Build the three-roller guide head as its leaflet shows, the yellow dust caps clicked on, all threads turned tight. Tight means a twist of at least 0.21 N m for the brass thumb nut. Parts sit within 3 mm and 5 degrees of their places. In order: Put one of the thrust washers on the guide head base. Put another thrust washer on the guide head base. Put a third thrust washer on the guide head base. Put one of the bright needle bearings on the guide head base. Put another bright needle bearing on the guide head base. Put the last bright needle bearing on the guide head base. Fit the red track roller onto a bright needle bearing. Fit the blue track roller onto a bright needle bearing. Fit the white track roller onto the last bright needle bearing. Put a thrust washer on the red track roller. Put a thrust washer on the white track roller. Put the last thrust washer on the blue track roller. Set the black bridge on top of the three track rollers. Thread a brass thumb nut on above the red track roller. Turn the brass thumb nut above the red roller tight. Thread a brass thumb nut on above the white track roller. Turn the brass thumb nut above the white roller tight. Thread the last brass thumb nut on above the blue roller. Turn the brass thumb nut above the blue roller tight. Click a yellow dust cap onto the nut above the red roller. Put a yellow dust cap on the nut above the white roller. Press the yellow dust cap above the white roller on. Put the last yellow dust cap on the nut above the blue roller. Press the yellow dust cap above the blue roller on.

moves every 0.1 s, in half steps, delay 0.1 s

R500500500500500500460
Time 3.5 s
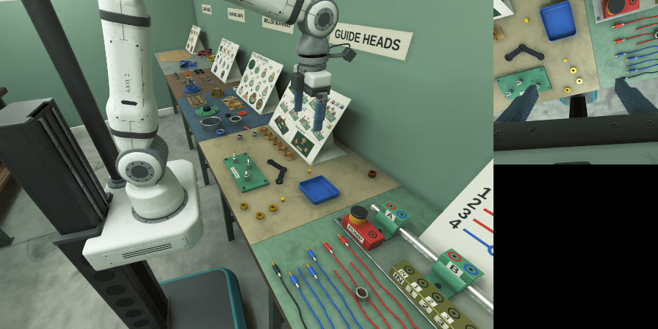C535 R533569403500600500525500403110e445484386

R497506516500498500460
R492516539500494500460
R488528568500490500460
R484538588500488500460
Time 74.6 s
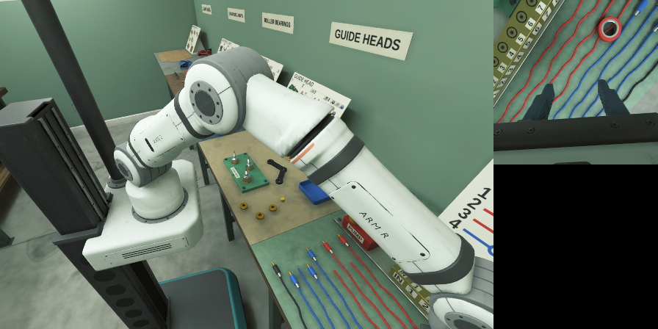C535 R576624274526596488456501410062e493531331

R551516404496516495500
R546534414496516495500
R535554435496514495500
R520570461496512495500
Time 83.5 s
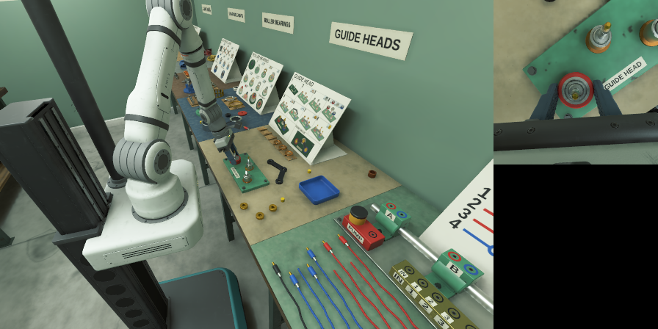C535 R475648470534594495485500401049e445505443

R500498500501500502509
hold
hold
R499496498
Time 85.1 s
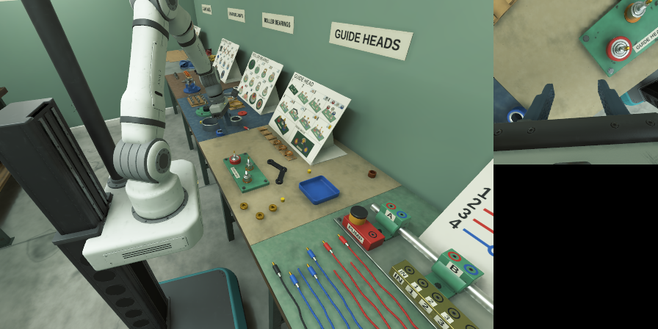C535 R464624501518598496479500402062e438501439

R468500602504504511500
R466502603504504511500
R466504603504504511500
R469512600503504509500
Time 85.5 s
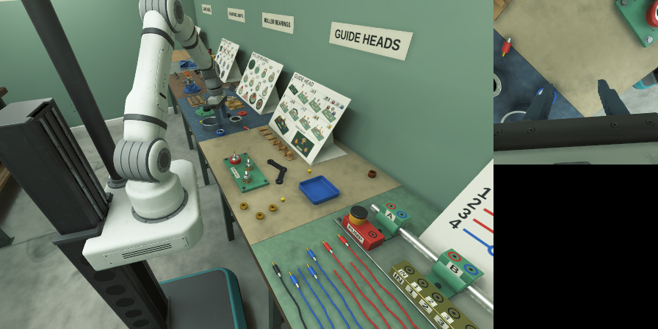C535 R457624523510599497476500403062e437510451

R472530590503504509500
R477550574503504509500
R484564546505504509500
R492572520505504509500
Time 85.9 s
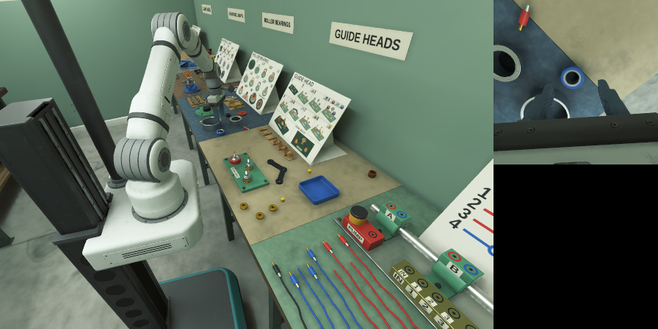C535 R452633539503600499473500404062e438523462

R498564505
R501550502
R500526500
hold
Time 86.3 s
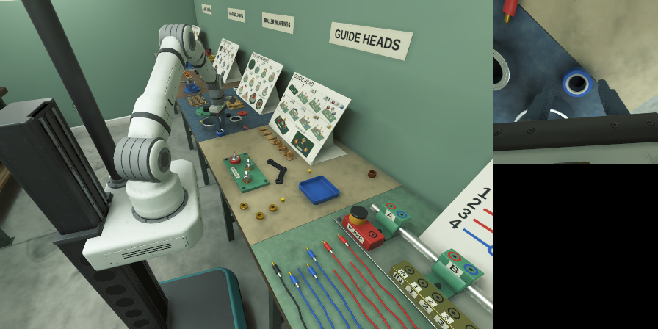C535 R451644540501600500472500404062e439529466

hold
hold
R494512500
R489522500
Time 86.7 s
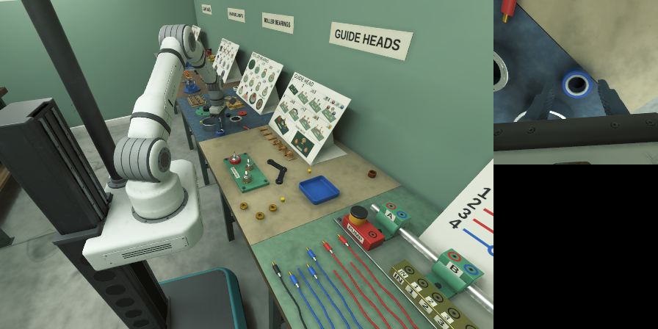C535 R451645540501600500472501404062e438529466

R490528501
R496528501
R500526500
R500522500
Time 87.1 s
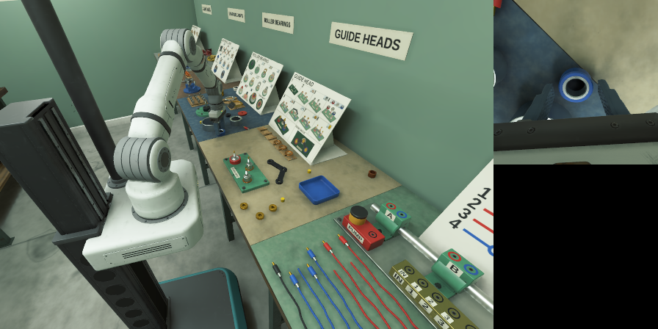C535 R450651540501600500472500404062e438533469

R499514498
hold
hold
R500498500500500500476
hold
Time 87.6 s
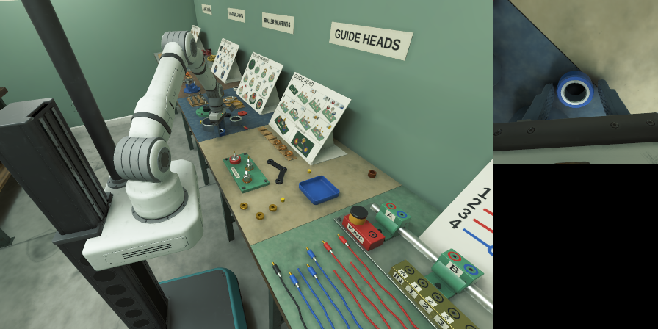C535 R450653540501600500472501404062e438534469

hold
R500500500
hold
hold
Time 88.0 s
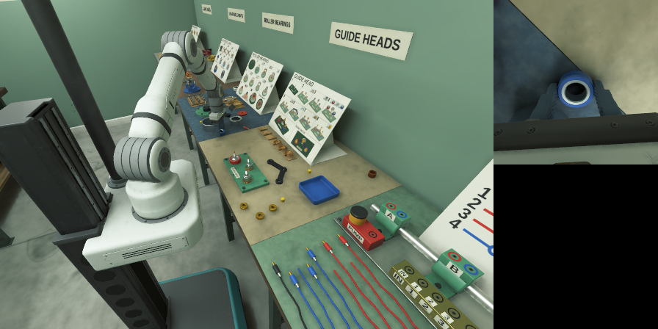C535 R450653540501600500472500404049e438534469

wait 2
R500474500
R500446500
R500420500500498500500
R501410496
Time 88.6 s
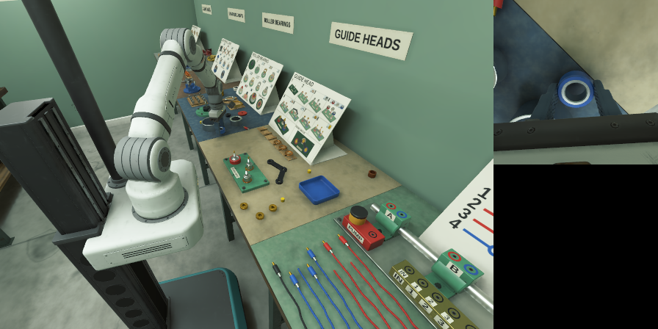C535 R450645540501600500472501404049e438528466

R505410483500496500500
R513418464500496500500
R524438436498496501500
R533460412498494501500
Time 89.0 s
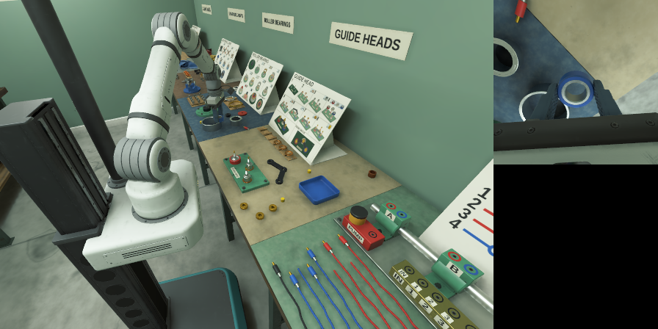C535 R451627534501600501475501403049e438515456

R539482400500494500500
R540494395500494500500
R539498393498496501500
R538498396498496501500
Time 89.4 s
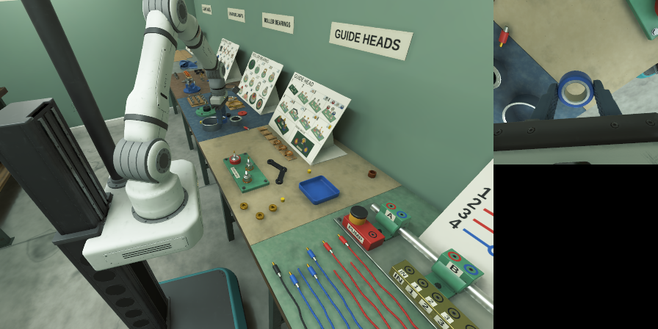C535 R460624513500600501479501402049e442504442

R538498396498494501500
R537500394
R539500393500496500500
R540498395500494500500
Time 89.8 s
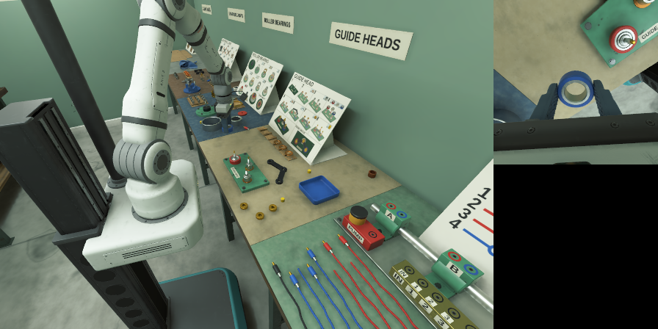C535 R468624490500600500482500402049e445496429

R538498396497494499500
R538500396497496499500
R538500396500496500500
R540498395500494500500
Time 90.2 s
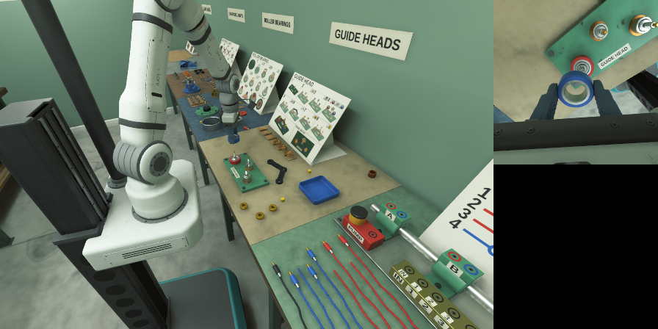C535 R477624468500600501486500401049e447491417

R538502398497494499500
R537508400497496499500
R533524412500496500500
R528542429500496500500
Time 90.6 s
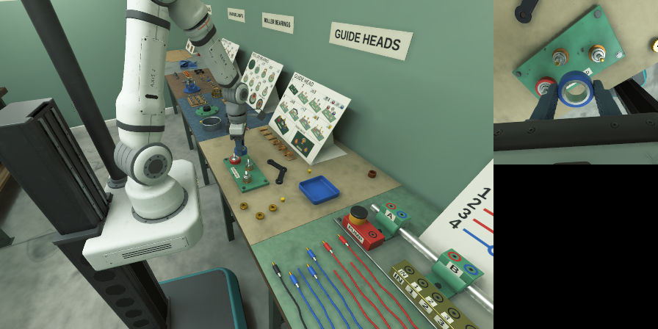C535 R485625446500600501490501401049e451489408

R516556461497496499500
R507562489497496499500
R501554502
R500542500
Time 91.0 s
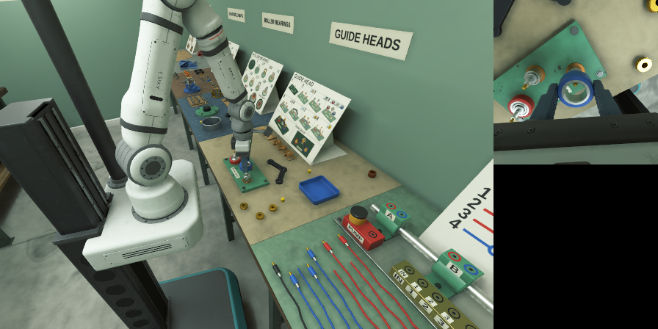C535 R488638439500600500493500400049e461494414

R499522498
hold
hold
hold
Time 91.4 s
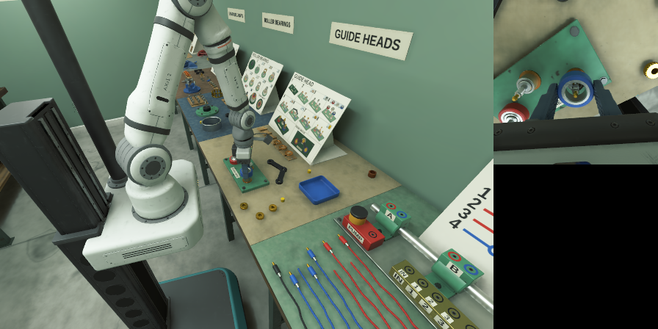C535 R488642439500600500493500400049e463496416

hold
R501506502
R503514501
R503520501
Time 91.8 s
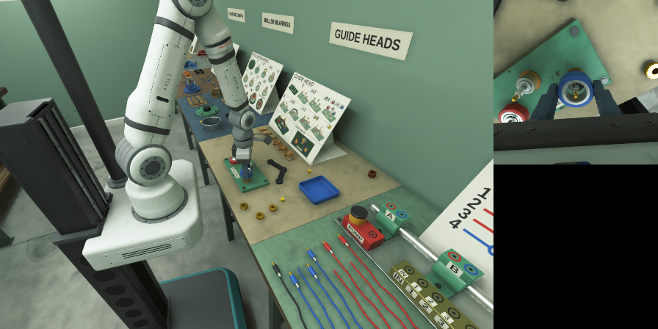C535 R488643439500600500493500400049e464497417

R500522500
R500522500
R500522500
hold
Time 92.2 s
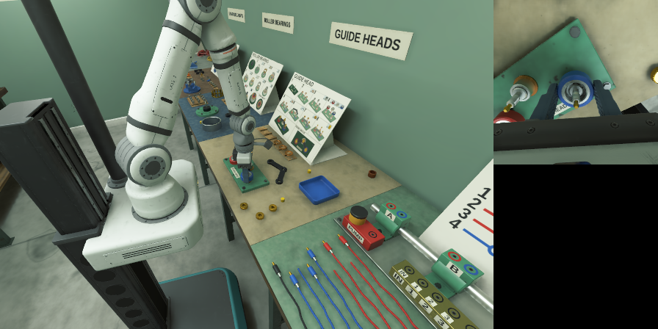C535 R488648439500600500493500400049e468500421

R500504500
hold
hold
R500500500500500500510
R500500500500500500509
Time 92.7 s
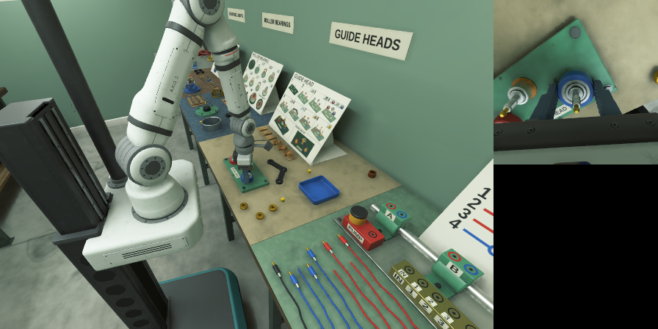C535 R488649439500600500493500400049e468501421

hold
hold
R500496500
R500480500
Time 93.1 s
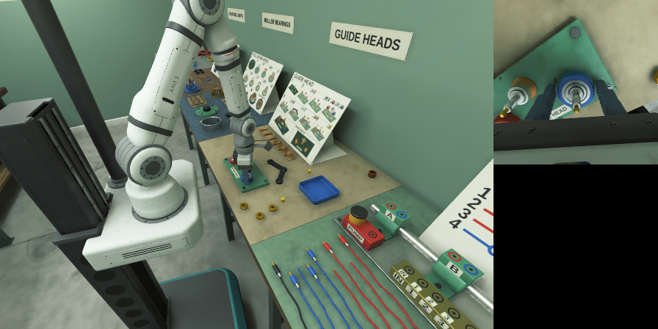C535 R488649439500600500493500400058e468501421

R500462500
R497444499
R499432498
R500426500
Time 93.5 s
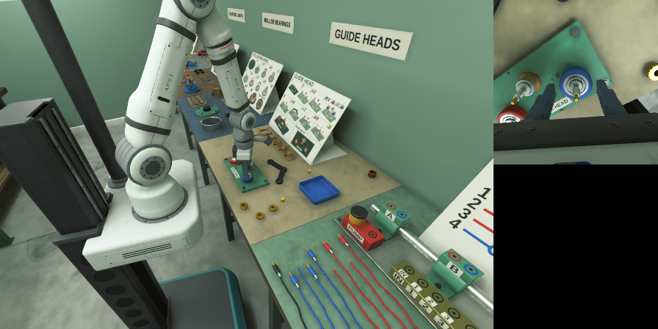C535 R488640439500600500493500400058e460494413

R500428500
R500442500
R500460500
R500480500
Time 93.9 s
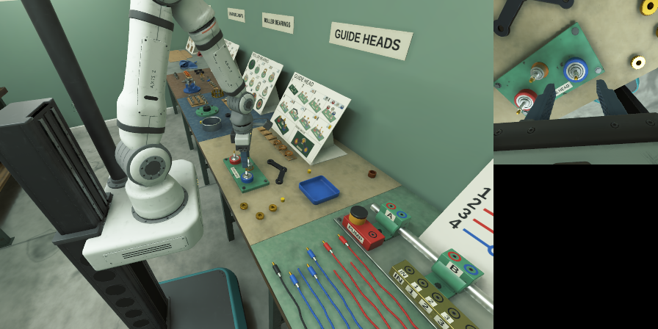C535 R488626439501600500493500400058e450488405

hold
R500500500
hold
B499500501
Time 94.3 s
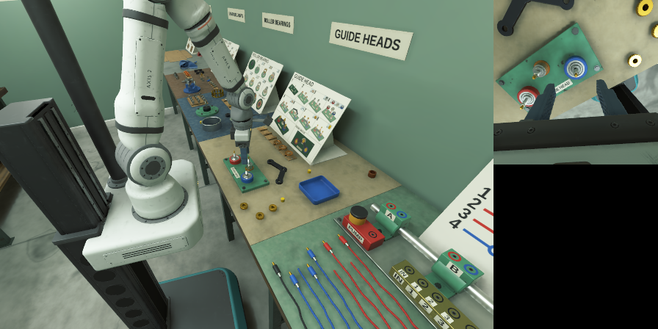C535 R488624439500600500493500400058e449488404

B495500507
B487500519
B478499536
B469499552
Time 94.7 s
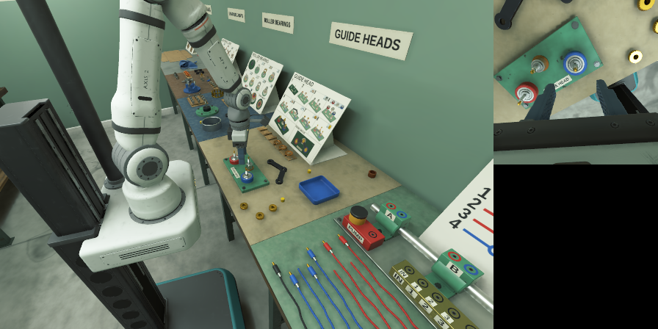C535 R481624439500600500496500400058e444488404

R496498501 B462499567
R499500503500498500500 B456498583
B451497596
R497500499 B448498604
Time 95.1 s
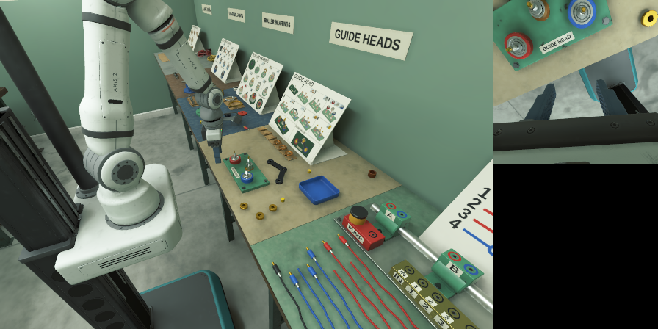C535 R454624442500600500511500401058e422488402

B448497611
B449496615
R500498500 B453494616
B458494609
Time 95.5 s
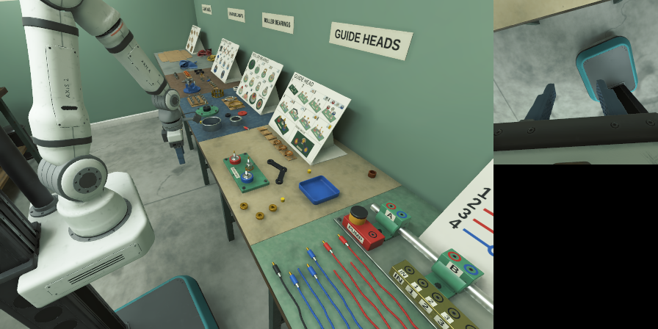C535 R417624444500600500533500406058e395488397

B462492593
R503500497 B468490573
B479491556
R502504506 B488490533
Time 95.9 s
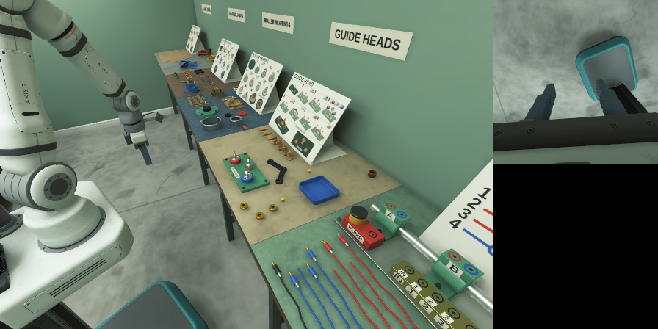C535 R388624443500600500551500414058e376488393

R505504502
R509498495501502502500
R503500501
hold
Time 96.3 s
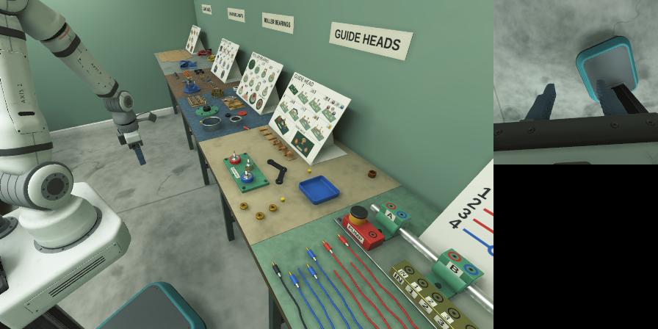C535 R387624443500600500551500414058e375488393

hold
hold
hold
R517500483500508500500 B500500500
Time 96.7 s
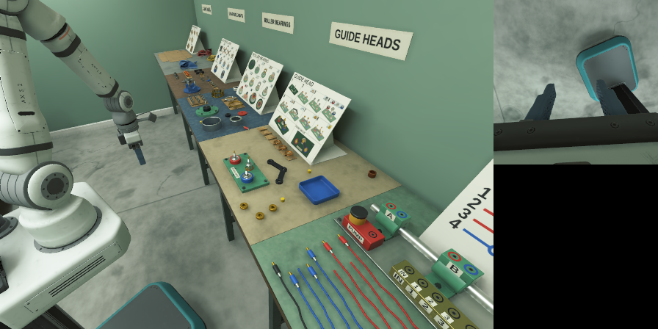C535 R387624443500600500551500414058e375488393

R540500463500518500500
R562500447500528500500
R570498433500534500500
R574498427500536500500
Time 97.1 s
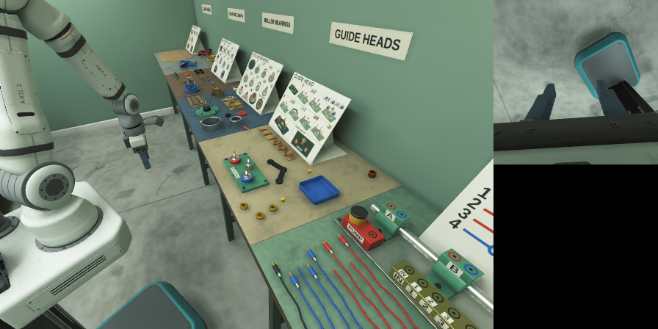C535 R399624433499600500534501406058e379486387

R581500427499536498500
R581500427499538498500
R578500426499538498500
R581500427497536499500
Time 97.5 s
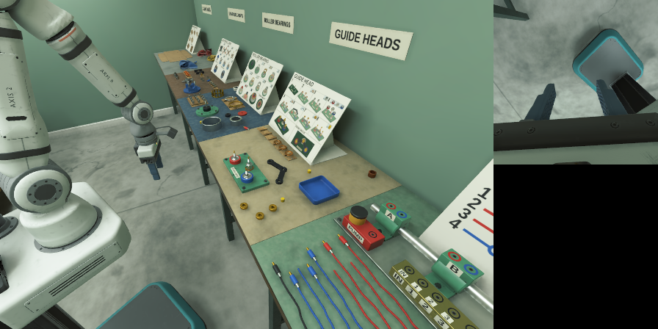C535 R416624417500600501507501400058e384486380

R581500427497536499500
R581500427498538501500
R581500427500538500500
R580500426499536498500
